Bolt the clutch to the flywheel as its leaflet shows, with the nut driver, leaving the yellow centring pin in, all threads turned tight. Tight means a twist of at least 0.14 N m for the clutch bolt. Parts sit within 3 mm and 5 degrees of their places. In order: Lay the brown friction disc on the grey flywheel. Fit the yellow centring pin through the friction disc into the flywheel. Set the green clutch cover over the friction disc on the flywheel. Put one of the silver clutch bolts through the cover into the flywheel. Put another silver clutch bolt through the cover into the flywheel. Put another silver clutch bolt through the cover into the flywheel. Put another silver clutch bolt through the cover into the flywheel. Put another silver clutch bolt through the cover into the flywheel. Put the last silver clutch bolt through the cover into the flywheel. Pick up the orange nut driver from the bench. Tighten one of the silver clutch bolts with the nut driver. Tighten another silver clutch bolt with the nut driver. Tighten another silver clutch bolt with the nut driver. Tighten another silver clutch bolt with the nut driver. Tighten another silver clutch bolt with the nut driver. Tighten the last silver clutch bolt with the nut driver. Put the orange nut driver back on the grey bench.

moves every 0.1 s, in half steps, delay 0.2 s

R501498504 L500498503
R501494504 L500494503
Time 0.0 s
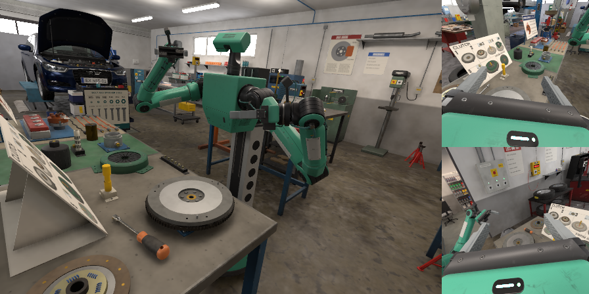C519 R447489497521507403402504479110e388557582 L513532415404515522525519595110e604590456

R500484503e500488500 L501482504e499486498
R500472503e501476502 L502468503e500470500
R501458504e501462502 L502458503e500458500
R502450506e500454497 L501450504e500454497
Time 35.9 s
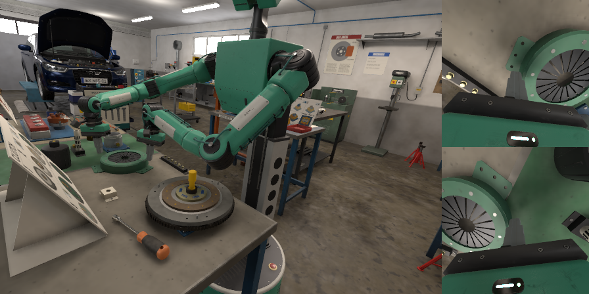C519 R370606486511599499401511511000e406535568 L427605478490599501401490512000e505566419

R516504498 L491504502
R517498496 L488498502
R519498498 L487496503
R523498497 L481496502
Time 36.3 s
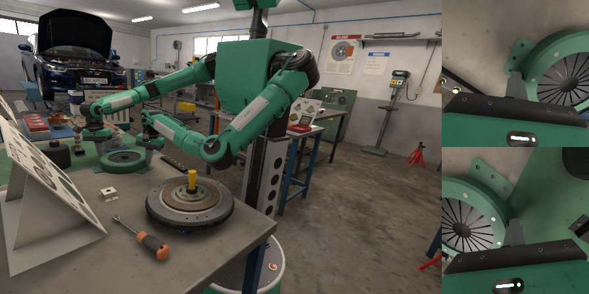C519 R372609486510599499401510511000e407536568 L426608478491600501401490512000e504566420

R530496496 L477496503
R530494496 L474492503
R531488494 L474486503
R532480492 L476478502
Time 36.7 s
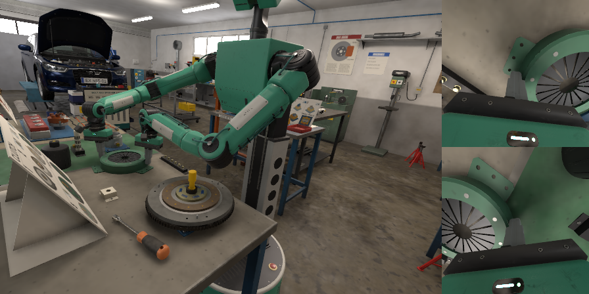C519 R372609487507600499401507512000e407536569 L426608478494600500401494512000e502565421

R534470488 L478470502
R534460488 L480456503
R534458488 L481448505
R535462490 L478448505
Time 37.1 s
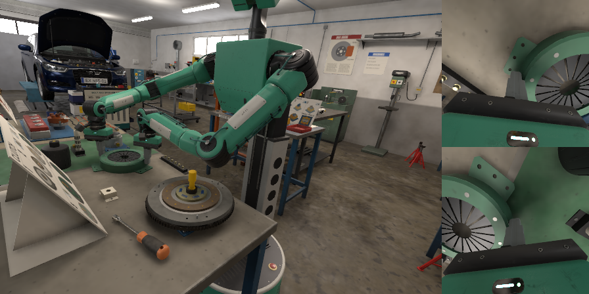C519 R372607487506600499401506512000e406535571 L425607478496600500401496512000e502564421

R532470489 L478456505
R533482489
L478474505
hold
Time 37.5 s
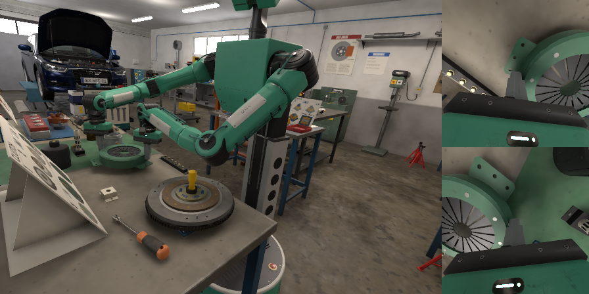C519 R372601487506600500401506512000e406533571 L425601478496600500401496512000e500563421

hold
R534474488 L478462502
R534456488 L478444502
R533438489 L477426503
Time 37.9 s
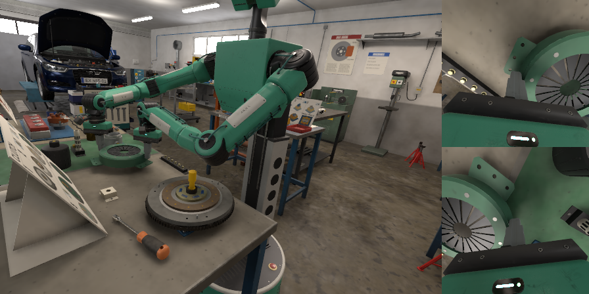C519 R372599487506600500401506512000e406532571 L425599478496600500401496512000e500562421

R534432491 L478418505e474466490
R534430491 L478416505e468452479
R535436490 L478424505e469446474
R534448488 L478436502e473452478
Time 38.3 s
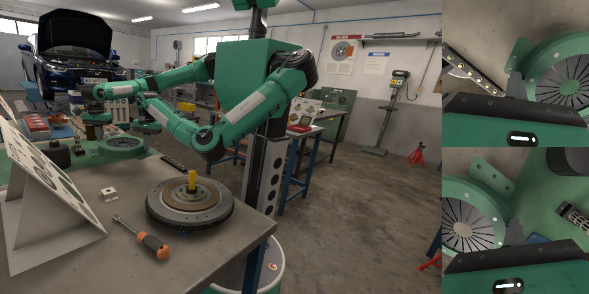C519 R372588487506600500401506512000e404528573 L425588478496600500401496512000e496557418

R534462488 L478448502e479462483
R535478490 L478464502
hold
hold
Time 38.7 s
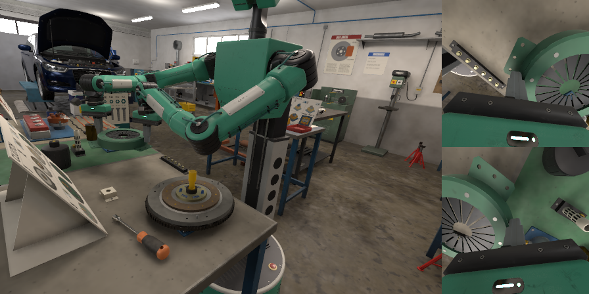C519 R371581487506600500401506512000e403526573 L425581478496600500401496512000e493550415

B500500501
B497503511
B492507528
B488511544
B485513554
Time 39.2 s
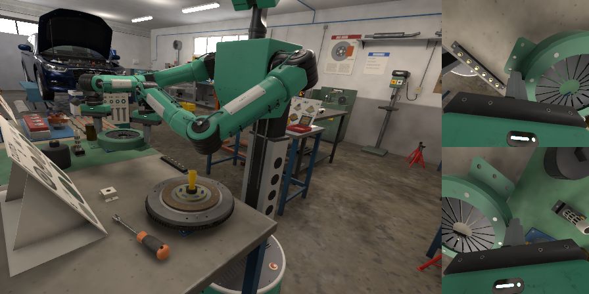C519 R375582478506600500400506507000e403525567 L430582472496600500400496507000e499550413

B484514558
B485513552
B489510538
B494505520
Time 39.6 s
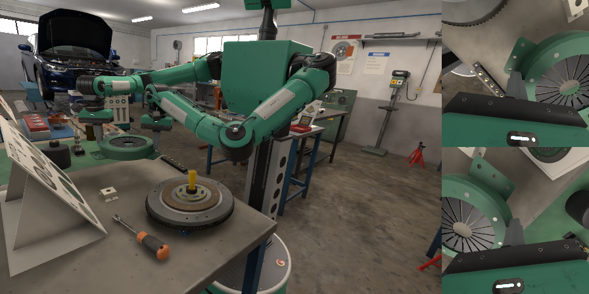C519 R391581451505600501400505492000e404525542 L446581453496600499400496492000e524550405

hold
hold
hold
hold
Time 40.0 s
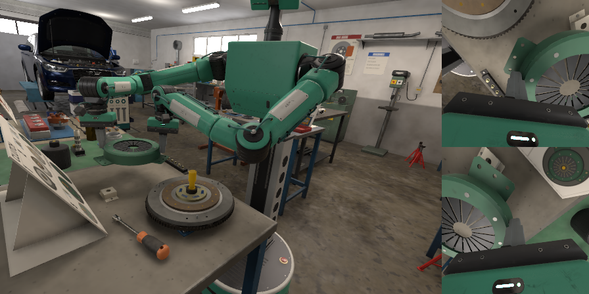C519 R394582446506600501401506488000e405526537 L448582451496600499401496488000e529550405

hold
hold
hold
hold
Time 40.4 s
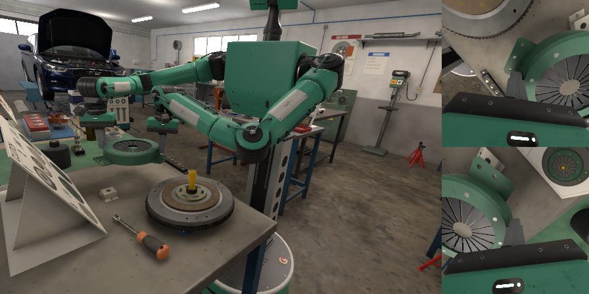C519 R395581446505600501401506488000e405526537 L449581450496600499401496488000e529550405

hold
hold
hold
R547484496500504487500 L490472487499504516500e502478475
R557480494500508487500 L500468476499510516500e509464454
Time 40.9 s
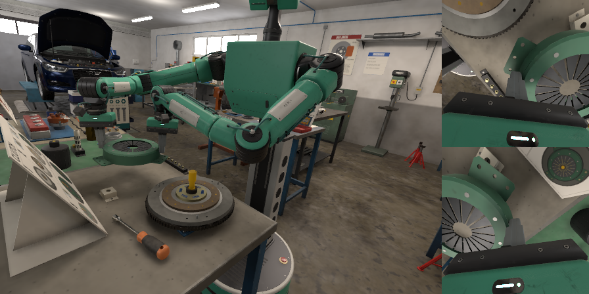C519 R394581446506600501401506489000e405526537 L449581450496600499401496488000e529550405

R567476493499512487500 L510464464500516513500e518466450
R576472489499516487500 L518460458500518513500
R579470490499518487500 L519458456500520515500e531474448
R581470489499520487500 L519458456500522515500e530456437
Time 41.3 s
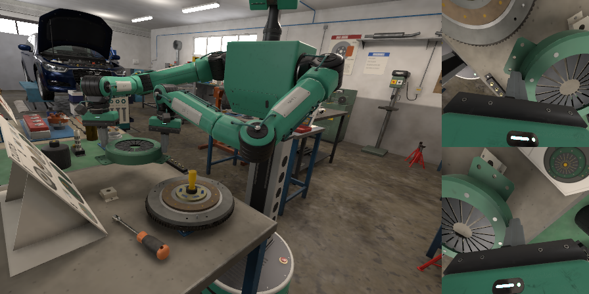C519 R400579445506600500400506500000e405525538 L455578444497600499400497499000e534545395

R581472489498520486500 L518458458501522513500e530456442
R582472486498518486500 L518458458501522513500
R584470485498518486500 L517460461502522514500
R584468485497518488500 L518460463502522514500
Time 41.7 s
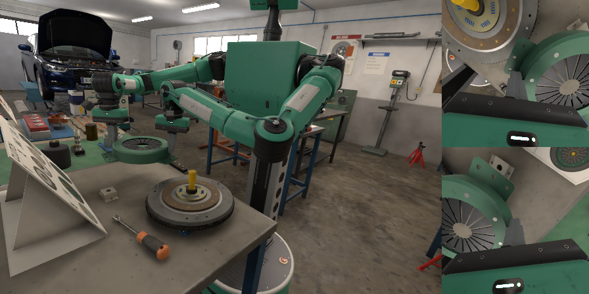C519 R409575444507600499401507515000e405526537 L463574435497600500401497514000e542539383

R585468483497520488500 L517460466502522514500
R585468483494520487500 L517460466504522514500
R584468481494518487500 L515462466504522514500
R586468480495518489500 L515464466504522514500
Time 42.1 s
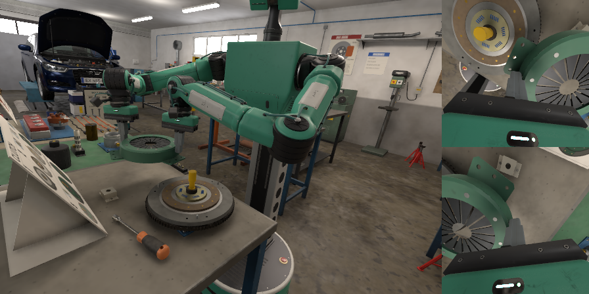C519 R421571443507600498406507533000e406527535 L472569424497600501405497532000e551535375

R585470478495518489500 L515466471507524515500
R586470476493520490500 L515466471507524515500
R585470474490520489500 L515466471506522513500
R585470474490518489500 L513468472506522513500
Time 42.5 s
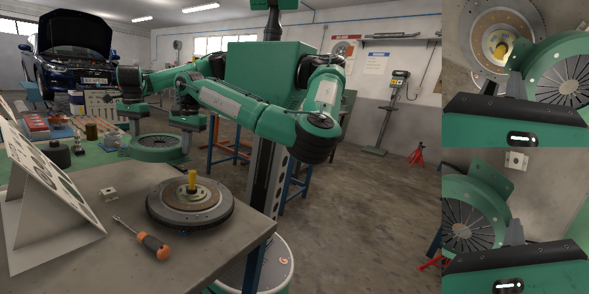C519 R430568441506600498411507546000e406528531 L479566415497600502411497545000e561532369

R584472472491518491500 L514470474508524512500
R585472469491520491500 L514470474509524514500
R585472469491520491500 L514472474509524514500
R584472468491520491500 L512474474508524512500
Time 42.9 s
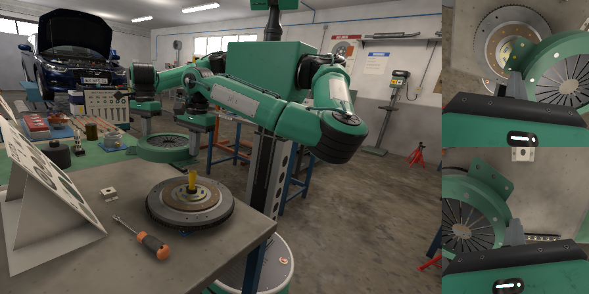C519 R443565438506600496421507562000e407530524 L487563403498600503420497560000e571528364

R583474466490520492500 L511474477508524512500
R583476466490520492500e512498446 L512476479510524511500
R584480463490520492500e508486446 L513482481510524511500
R580482463489520494500e514494445 L512488483510524511500
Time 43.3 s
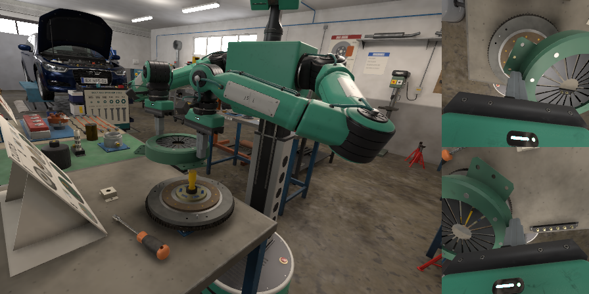C519 R454563435505600496431506572000e410530514 L492561394497600503430496571000e581525361

R578492464489520494500 L509498487511526510500
R571502467488518492500 L506508493510524508500
R555518472488516492500 L496522506510520508500
R539528480487512495500 L488532517510516508500
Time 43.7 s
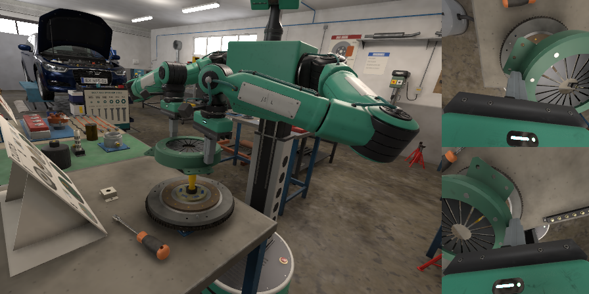C519 R467564431503600496443505582000e413531505 L497562385497600504442495581000e589525360

R525532482 L483536525
R518530481 L486532531
R516518482488500492500 L487520533
R518504481 L487508533
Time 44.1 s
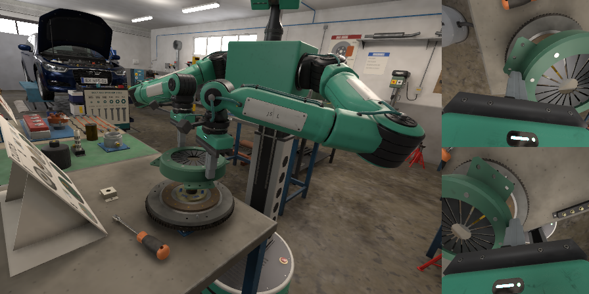C519 R471574431502600496449504586000e415537505 L498572382497600505448495585000e591529361

R517492479 L487496533
hold
R515482480 L486486531
hold
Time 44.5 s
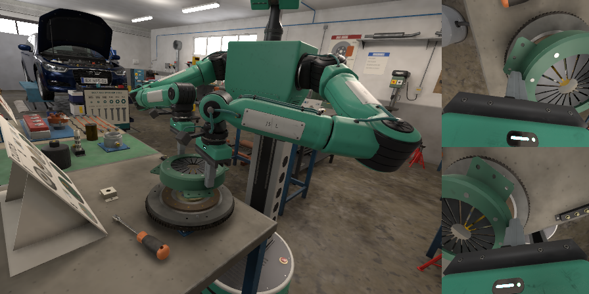C519 R471578431503600496450504586000e416538506 L498576382498600505448495585000e591530362

R516484482 L487486533510504508500
R516490488 L487494539
R519500493 L486504546
R518512492 L487516543
R516522486 L486524537510504508500
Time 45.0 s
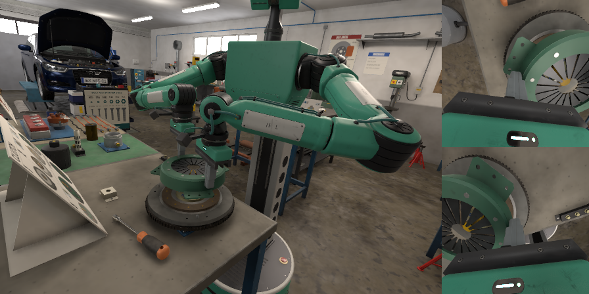C519 R472581433503600496450504586000e416539507 L498579384498600505449495586000e591531362

R516524482 L487528533
R515520480 L486524531
R517510479 L487514533
R517500479 L487504533
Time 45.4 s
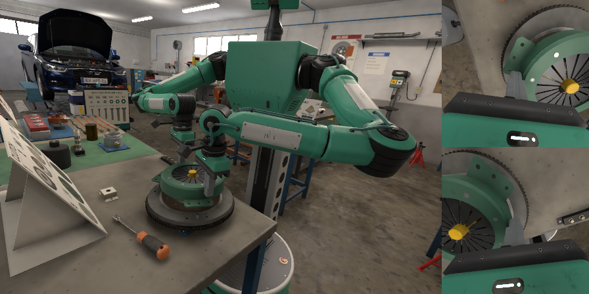C519 R472589433503600496450505586000e417543510 L498587384497600505449494586000e592535364

R517490479 L486494531
L486488531
hold
hold
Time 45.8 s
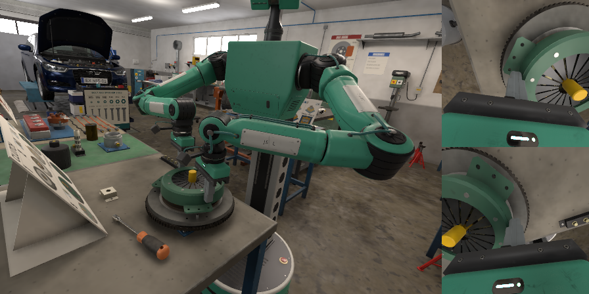C519 R472591433503600496450505586000e417544510 L498589384497600505449494586000e592536364

R514488478 L483492530
R511494477 L482498528
R511496477 L483500530
R513494476487500495500 L483498530
R514492478 L486498531
R517492479 L487498533
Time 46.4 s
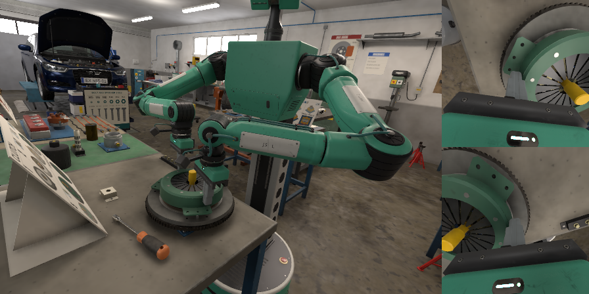C519 R471594433503600496450505586000e418545511 L498592384497600505449494586000e591537365

R517494479 L487498533
R517494479 L486498531
R515494480 L486498531
R515496480 L485498534
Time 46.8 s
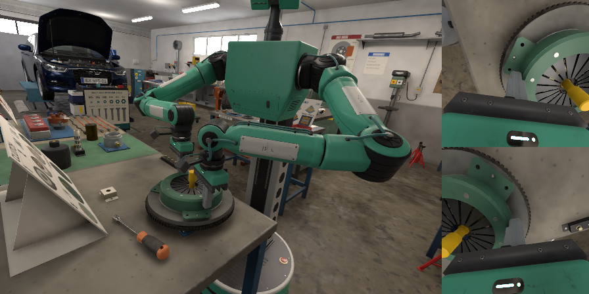C519 R471597433502600496450505587000e418546511 L498595384497600505449494586000e591538365

R515498480489500494500 L485496534
hold
hold
R511496486 L488498527
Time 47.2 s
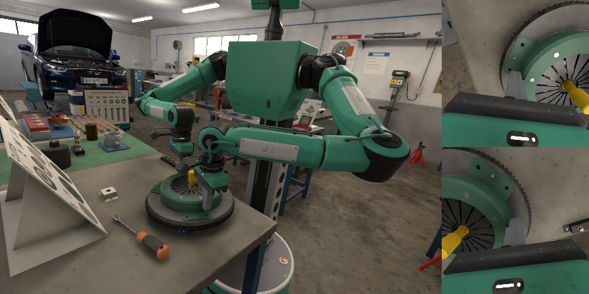C519 R471597433503600495451506587000e418546511 L498595383497600505449494586000e591538365

R507496492 L491498519
R504496498 L495498513
R501494506 L501496506
R500492509 L502494504
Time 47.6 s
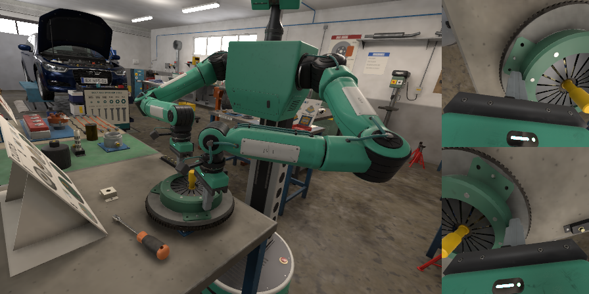C519 R471597433504600493450508586000e418546513 L498595383496600507450492586000e592538365

R496486511 L504486500
R497474508 L504472498
R500460504500498500522 L504458498500500500540
R501454506500494500500 L508452494497496499540
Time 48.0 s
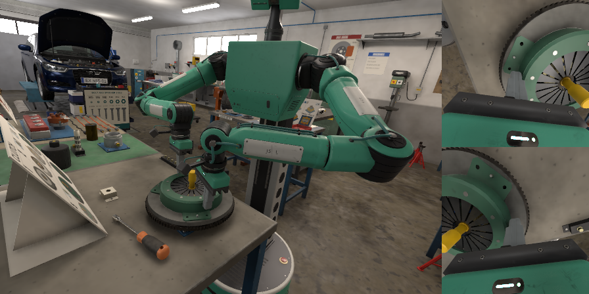C519 R471593434505599491450511586000e416545515 L498592383494599509451489586000e594537365

R500454513501488502500 L519452489496490500540
R498464529502482504500 L542460476491482500525
R499478545502476504500 L563466460489476501500
R498496563502472504500e483480539 L578476450487474501500
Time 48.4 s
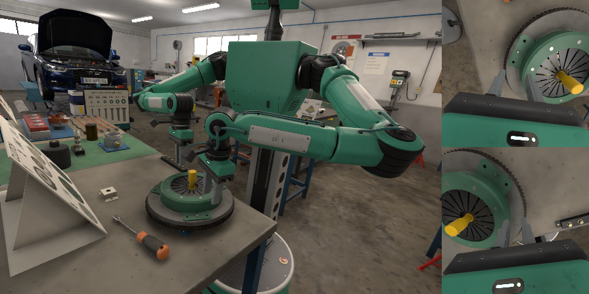C519 R470585437505600492443510582022e414541516 L503584380494600505444493583046e598533363

R495508575503468505500 L587486446487472500500
R494516573504468505500 L589492445486472502500
R495518564503470503500 L587496446486472502500
R495516564503470503500 L589498445486472502500
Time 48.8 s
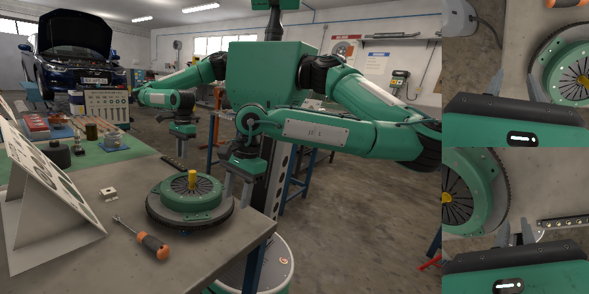C519 R469587453503600495424506565022e410537526 L523580367492599492427500568046e618528363

R493514571504468505500 L588498443486470504500
R493520576504466505500 L589494445487472506500
R493528576503466503500 L590490447487472506500
R494538562503468503500 L589490445485472507500
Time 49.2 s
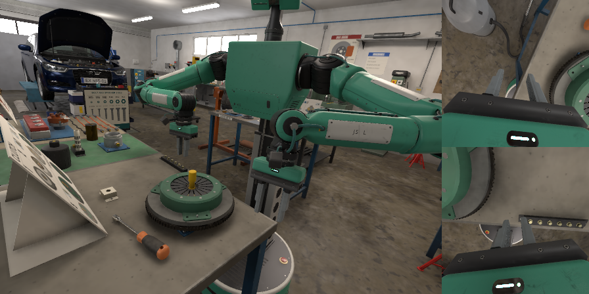C519 R468590466501600497412502547022e409535539 L540580356492598482415502553046e638521368

R496544544503472503500 L584490448485474507500
R498540523503482501500 L578490449488476508500
R498530510503490501500 L568494457490478507500
R500516504 L546494472491484504500
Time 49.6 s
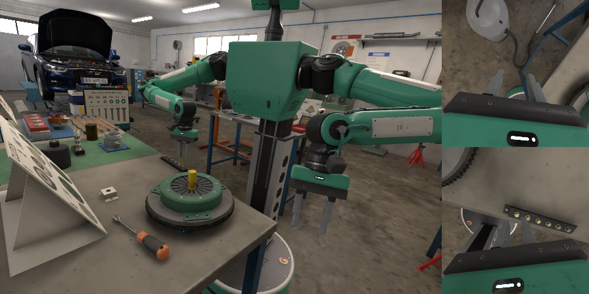C519 R467600476500600500404500528022e409535548 L560578343491595470405501532046e654512376

L526496486495492503500
L512496492
L504496498
hold
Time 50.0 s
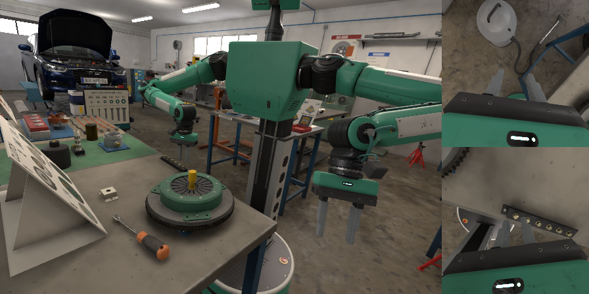C519 R467601477500600500404500526022e410535548 L565578339491594467404500527046e659508379

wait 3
L500498504
L498498505
hold
hold
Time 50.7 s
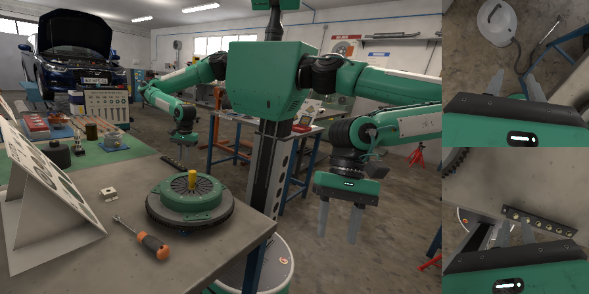C519 R467601477500600500404500527022e410535548 L565578340491594467404500527046e659508379

hold
R500518500498504501500
R500534500497508499500
R501534502499508498500
R499524503e502504499
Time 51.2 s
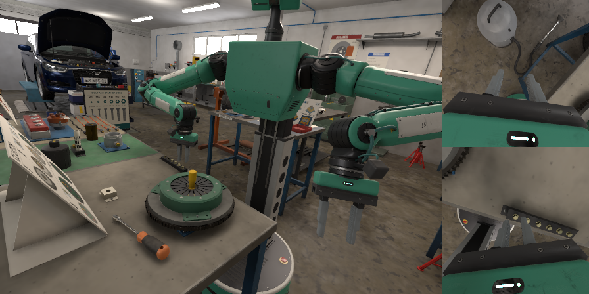C519 R467604476499600500404500529022e410537548 L565578340491594467404500527046e659508379

R501512502500502500500
hold
hold
R499498503498500501478
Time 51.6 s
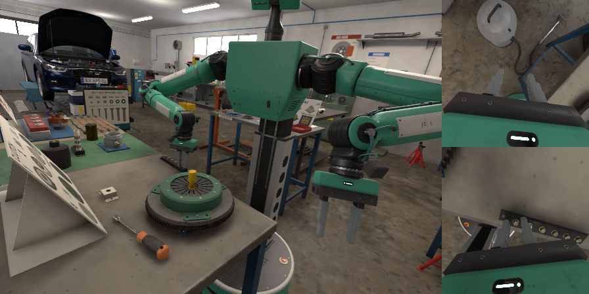C519 R467608476500600500405500532022e411538548 L565578340491594467404500527046e659508379

hold
R501500502500500500500
R501500502
R501496502
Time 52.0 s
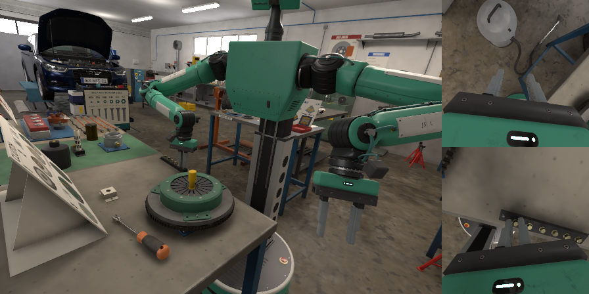C519 R467608476500600499405500532009e411538548 L565577340491594467404500527046e659508379

R501484502
R502468499500498500500
R510454484500494500500
R521446464500490500500
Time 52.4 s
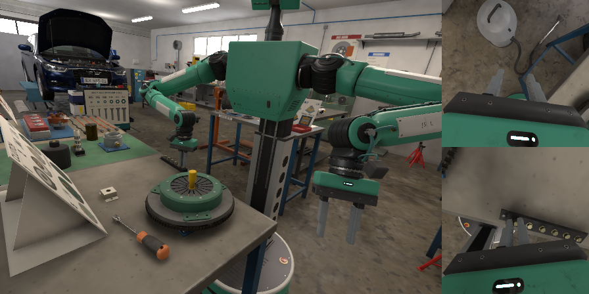C519 R467605476500600499405500531009e410537548 L565578340491594467404500527046e659508379

R531448439500486500500
R543452421500482500500e503506388
R548460414500482500500
R549464411500482500500
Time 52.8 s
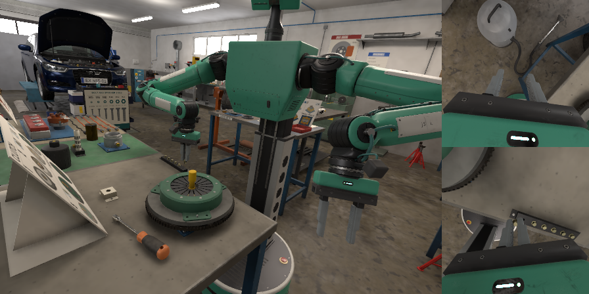C519 R473594463500600499402500521009e410537531 L565577340491594467404500527046e659508379

R551468410500480500500
R551470410500482500500
R552474412497482499500
R552476412497482499500
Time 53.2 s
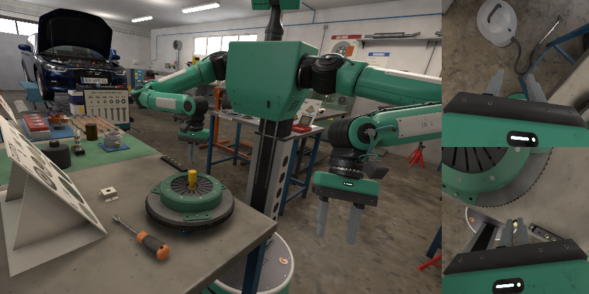C519 R483588446500600500400500509009e416538505 L565578339491594467404500527046e659508379

R551478410500482500500
R550482408500482500500
R542484405497482499500
R534486403497482499500
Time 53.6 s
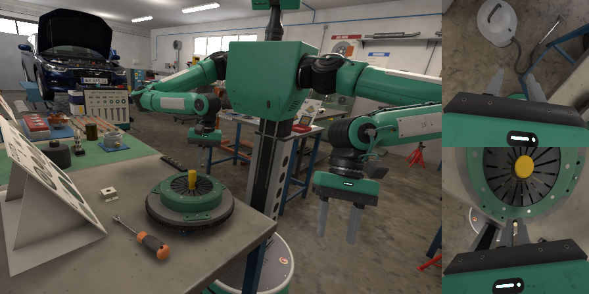C519 R495583423500600500400500494009e426536483 L565578339491594467404500527046e659508379

R519488399498482501500
R507492395498482501500
R499498394497482499500
R496506401497482499500
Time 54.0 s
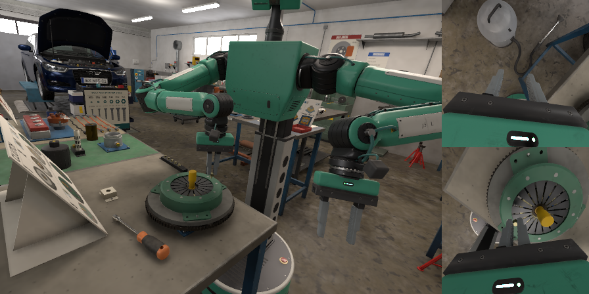C519 R500581400500600500402500480009e438531468 L565578339491594467404500527046e659508379

R492520420498484501500
R491536442498486501500
R493544470
R497542493
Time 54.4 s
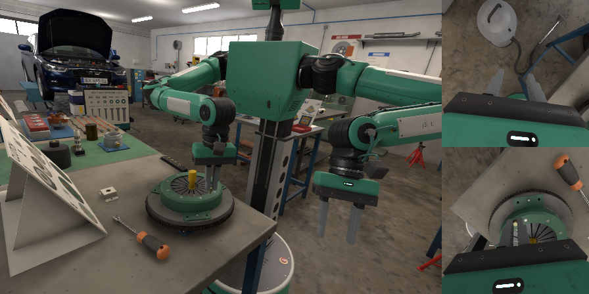C519 R499586382500600501405500468009e448529458 L565578339491594467404500527046e659508379

R497532503497498499500
R497518503
R499508503500500500500
hold
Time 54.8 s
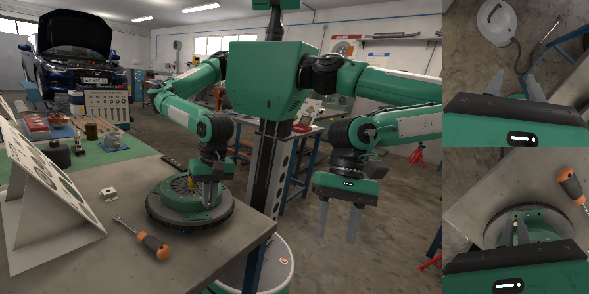C519 R499593380501600499406500466009e449532459 L565577340491594467404500527046e659508379

hold
hold
hold
hold
